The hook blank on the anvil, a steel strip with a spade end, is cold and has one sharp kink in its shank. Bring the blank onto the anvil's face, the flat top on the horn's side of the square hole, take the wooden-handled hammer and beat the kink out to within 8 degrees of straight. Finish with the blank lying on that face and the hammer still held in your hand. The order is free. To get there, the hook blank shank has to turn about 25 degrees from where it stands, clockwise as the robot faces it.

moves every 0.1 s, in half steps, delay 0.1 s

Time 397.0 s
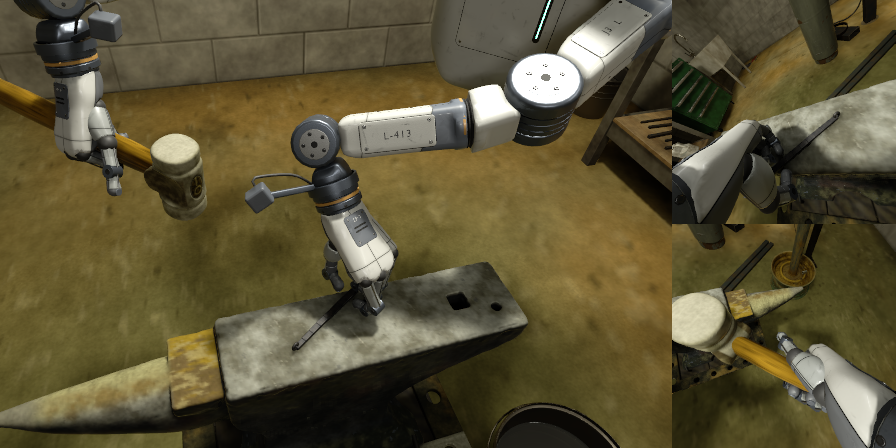C545 R438608380548584526458548423000t563597578i521532576m505530563r489529557l473533562e465558439 L511636348495600498433499574012t517472607i517434608m506457574r490460566l478461560e563573374

hold
hold
R500490500 Lt500495500i500505501
Li501505500
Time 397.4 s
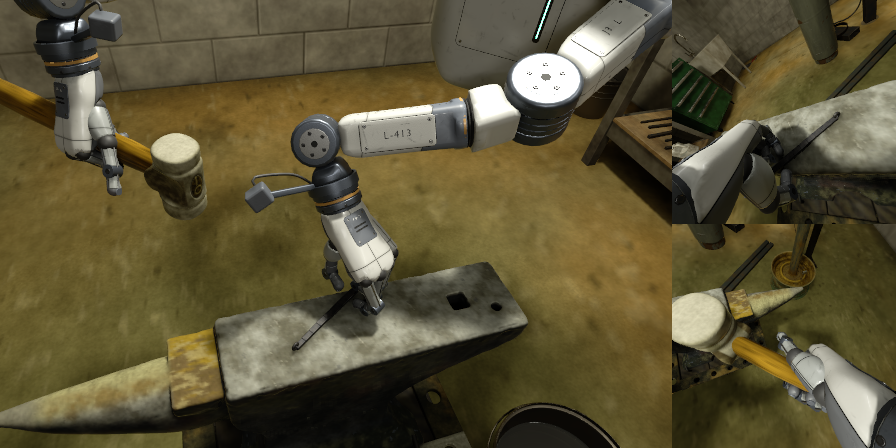C545 R438608380548584526458548423000t563597578i521532576m505530563r489529557l473533562e465558439 L511636348495600498433499574011t517472607i517435608m506457574r490460566l478461560e563572374

Li501505500
Li501505500
Lt500499500i500505500
Lt500498500i500505500
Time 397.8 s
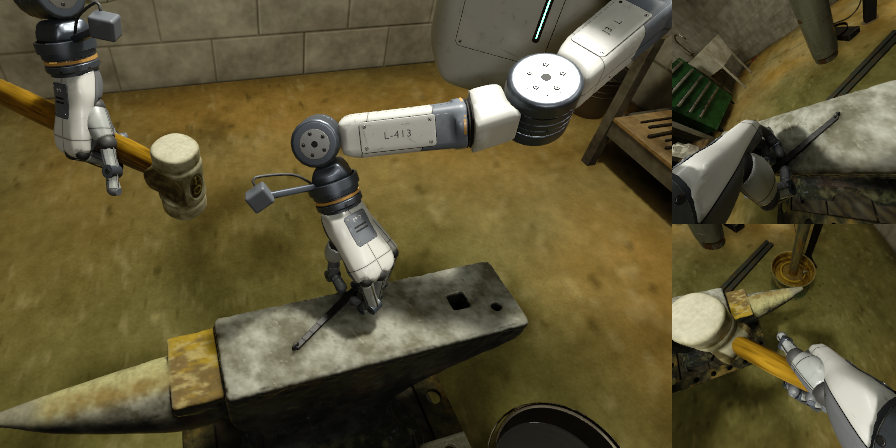C545 R438608380548584526458548423000t563597578i521532576m505530563r489529557l473533562e465558439 L511636348495600498433499574003t517467607i519441608m506457574r490460566l478461560e563573374

Lt500497500i500505500
Lt500497499i500505500
Lt500500499i500501499r500500499l501500499
Lt501496497i501504497m500500498r500500498l501500498
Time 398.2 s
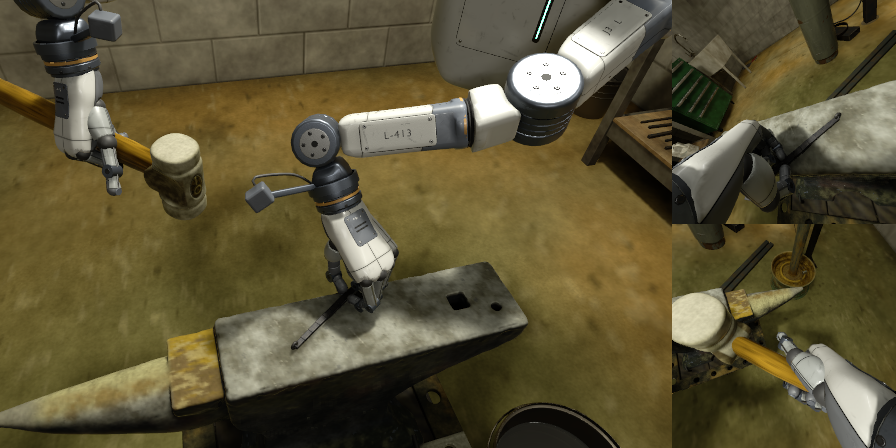C545 R438608380548584526458548423000t563597578i521532576m505530563r489529557l473533562e465558439 L511636348495600498433499574000t517466607i519444608m506457574r490460566l478461560e563572374

Lt501493495i501507495m500500497r500500497l501500497
Lt501491496r500500497
L502500499t501491496i501509496m500500497r500500497l501500497
L502502499i502509496m500500497r500500497
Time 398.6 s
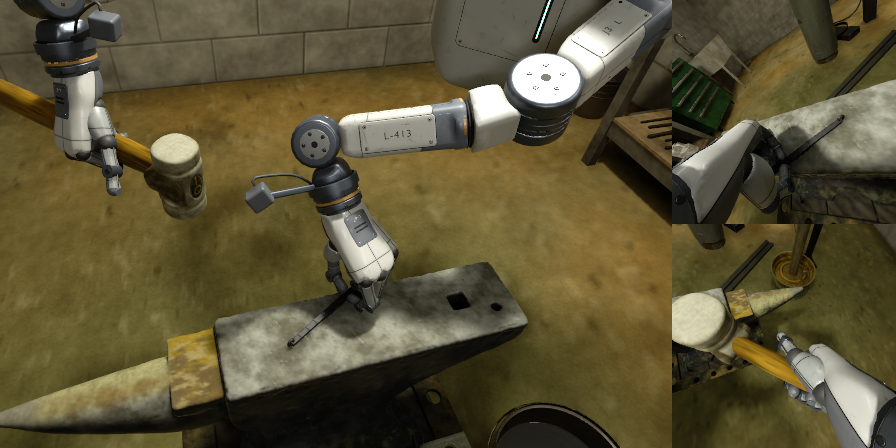C545 R438608380548584526458548423000t563597578i521532576m505530563r489529557l473533562e465558439 L511636348495600498433498574000t517465606i519445607m506456571r490460563l479461557e563573374

Lm500500497r500500497l501500498
Lm500500497r500500497l500500498
hold
L501500502m500500497r500499497l500500498
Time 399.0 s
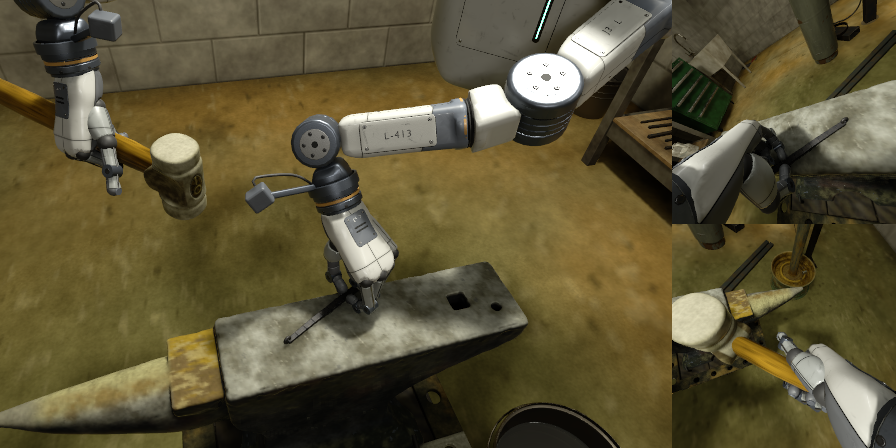C545 R438608380548584526458548423000t563597578i521532576m505530563r489529557l473533562e465558439 L511636348495600498433499574000t518465606i520445607m506456568r490460560l479461554e563573374

hold
Lm500500497r500499498l500499498
L502502499
hold
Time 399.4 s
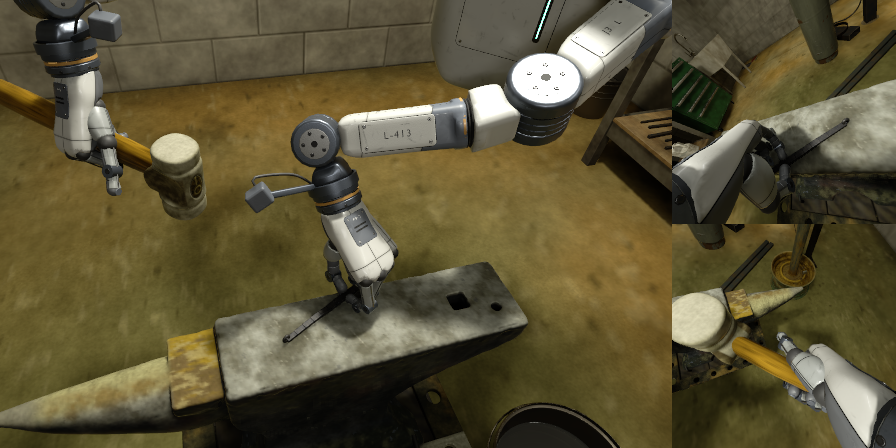C545 R438608380548584526458548423000t563597578i521532576m505530563r489529557l473533562e465558439 L511636348495600498433498574000t518465606i520445608m506456564r490459557l479460552e563573374

Lm500499498r500499499l500499499
hold
hold
L502496499t501491496r499499499l500499499
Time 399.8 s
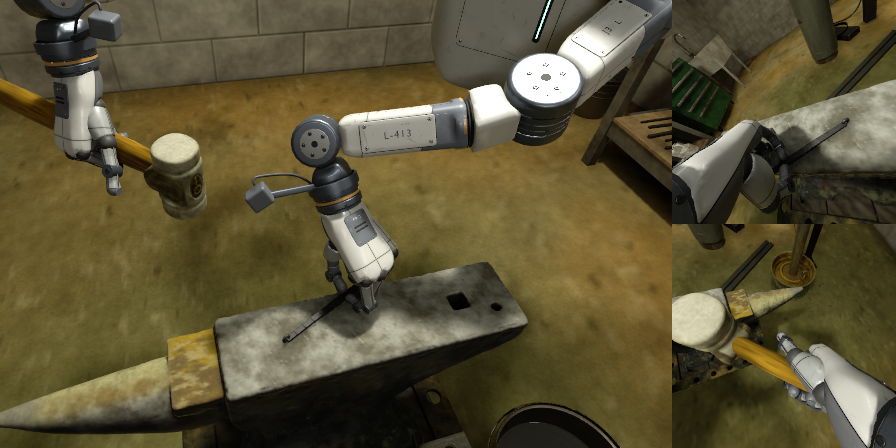C545 R438608380548584526458548423000t563597578i521532576m505530563r489529557l473533562e465558439 L511636348495600498433498574000t518465606i520445608m506455563r490459557l478459551e563573374

L502490499
L501486497
L501486497
hold
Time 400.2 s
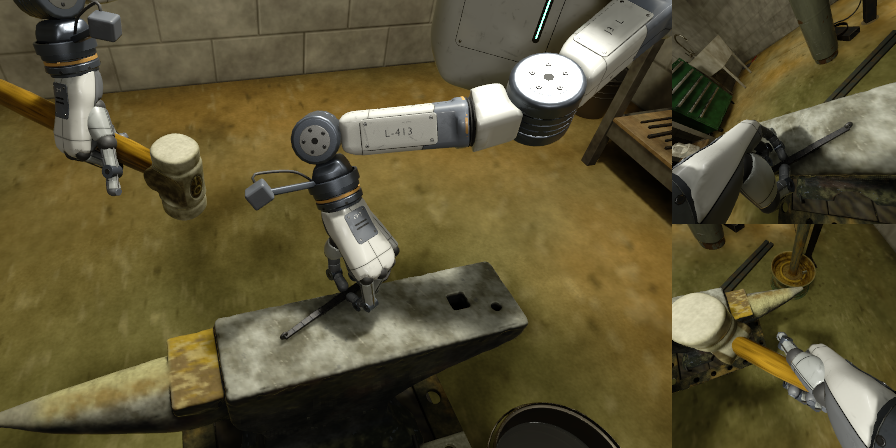C545 R438608380548584526458548423000t563597578i521532576m505530563r489529557l473533562e465558439 L511634347495600498433498574000t517465606i520445608m506455563r490458556l478458551e563572373

hold
hold
L503496495498504501500
L505494490498508501500
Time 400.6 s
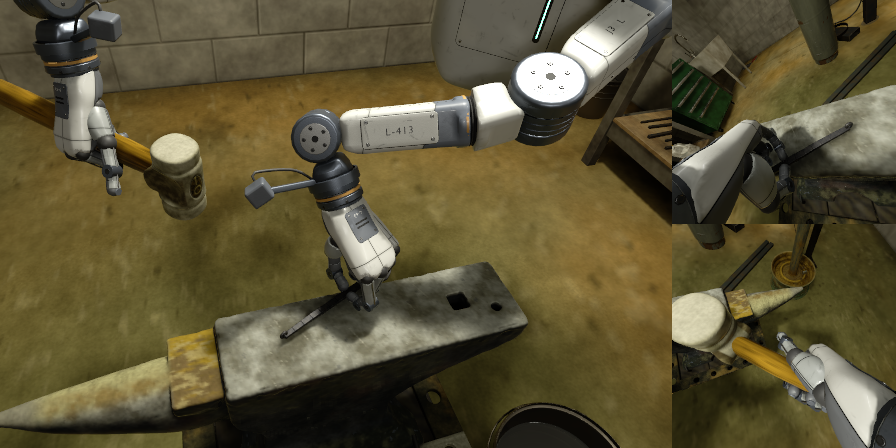C545 R438608380548584526458548423000t563597578i521532576m505530563r489529557l473533562e465558439 L511634347495600497434499575000t517465606i520445608m506455563r490458556l478458551e564572372

L506494481500512500500
L507496472500516500500
L511498469500518500500
L511500469501518502500
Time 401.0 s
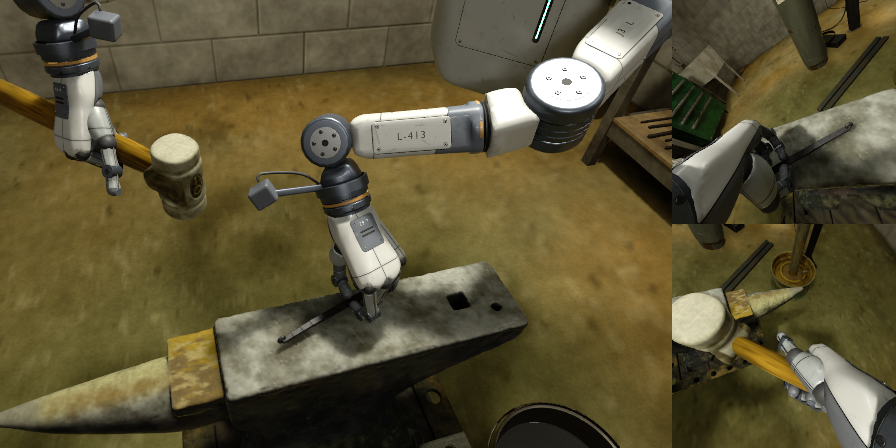C545 R438608380548584526458548423000t563597578i521532576m505530563r489529557l473533562e465558439 L513633342495600498442499582000t517465606i520445608m506455563r490458556l478458551e568571368

L508504474501516502500
L506506481500512500500
L503506491
L503506497498502501500t503491496i501509494r500499500
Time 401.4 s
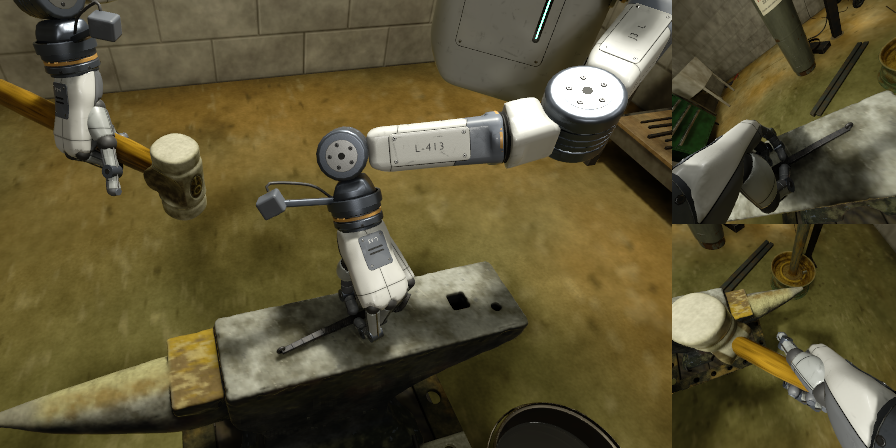C545 R438608380548584526458548423000t563597578i521532576m505530563r489529557l473533562e465558439 L514635337495600499450498586000t517465606i520445608m506455563r490458556l478458551e571571365

L502506499
L502504499
hold
L501500502i497509493
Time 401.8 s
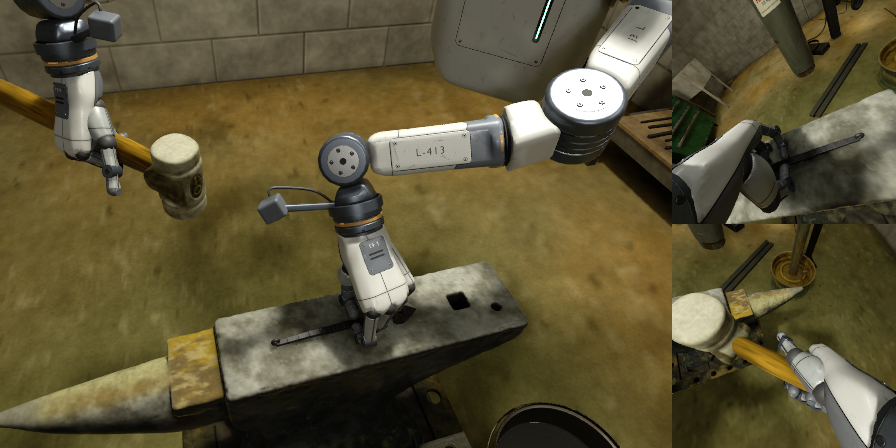C545 R438608380548584526458548423000t563597578i521532576m505530563r489529557l473533562e465558439 L514636337495600498450499587000t518465606i524445608m506455563r490457556l478458550e571572365

hold
hold
Lt502493497i501507495
Lt501498499i501503499
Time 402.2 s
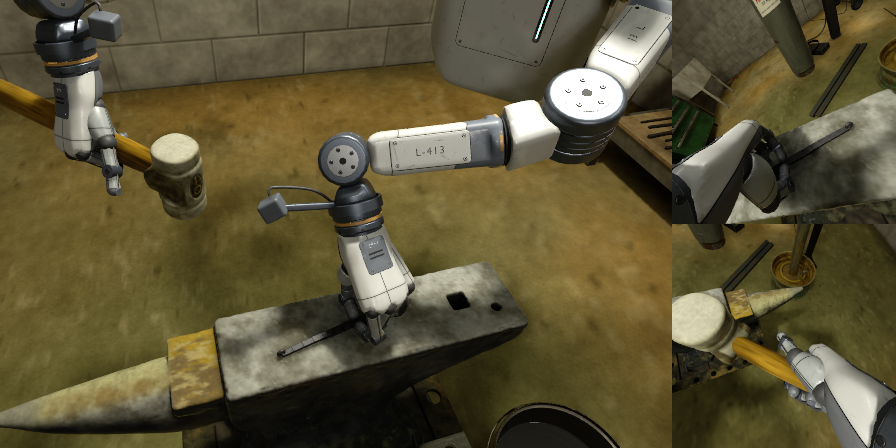C545 R438608380548584526458548423000t563597578i521532576m505530563r489529557l473533562e465558439 L514636337495600498450499587000t518465606i519445608m506455562r490457556l478458550e571572365

Lt500501500i501499500
Lt500503500i500497500
Lt500505500i500494500
Lt499511500i499486499m500501505r500502504l501502504
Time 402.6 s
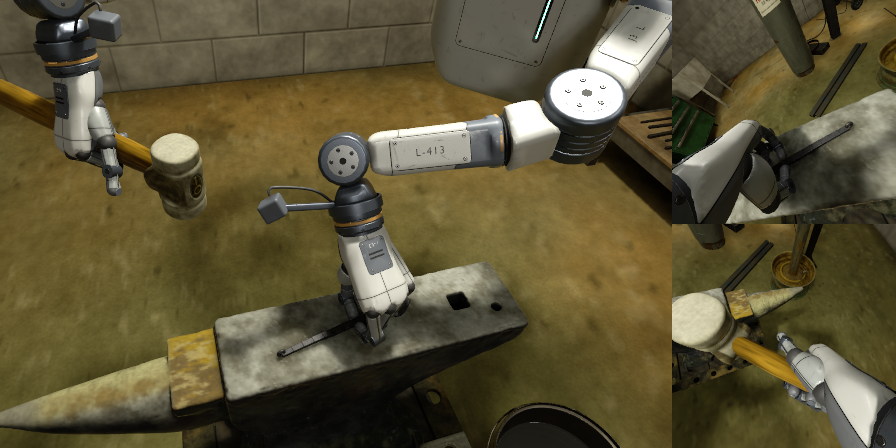C545 R438608380548584526458548423000t563597578i521532576m505530563r489529557l473533562e465558439 L514636337495600498450499587004t518468606i519442608m506455562r490457556l478458550e571572365

Lt499509500i499489500m500502507r500501504l500501503
Lt500504500i499493500m500501509r500502507l501502506
Lt500499500i499499500m500500506l500501503
Lm500499505r500500504l501502503
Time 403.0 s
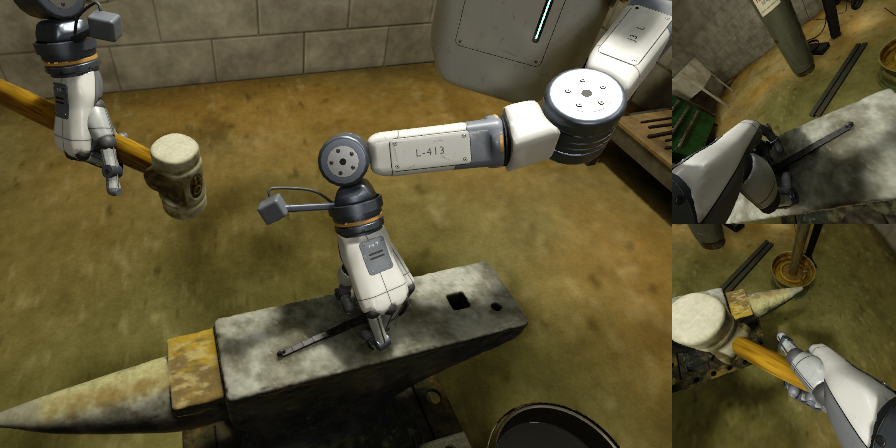C545 R438608380548584526458548423000t563597578i521532576m505530563r489529557l473533562e465558439 L514636337495600498450499587016t517475606i518431608m506457571r490459562l478460556e571572365

Lr500500502l501501503
Lr500500502
L500494500
L500486500r500500502
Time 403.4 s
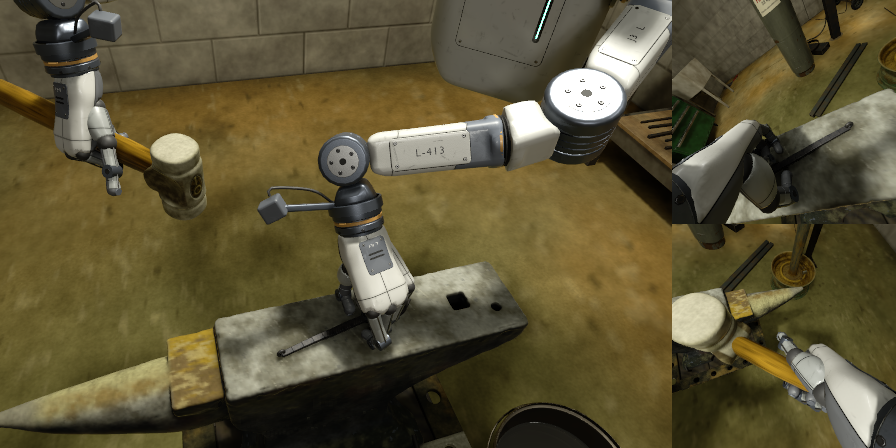C545 R438608380548584526458548423000t563597578i521532576m505530563r489529557l473533562e465558439 L514636337495600498450499587015t517474606i517432608m506456574r490459565l479462559e571572365

L503474501t500502500i500498500l500499501
L507456502
L513440502501502502500
L535446505499506504500e549472456
